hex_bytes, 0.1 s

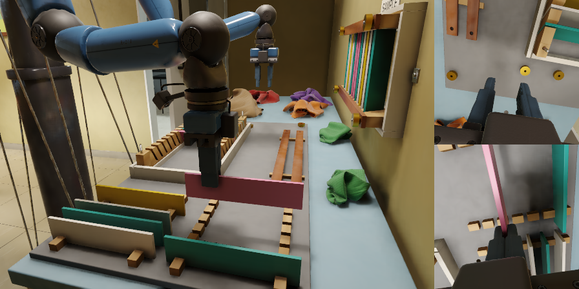R -17 213 447, 1 100 0, -28 0 -96, 5. L 166 134 1063, 0 100 0, -96 0 28, 32. Base. Camera 328, -1 32 95, 100 3 0

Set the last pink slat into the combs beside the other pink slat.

78A74278784D802801FFF800800800800800800A9C800800800
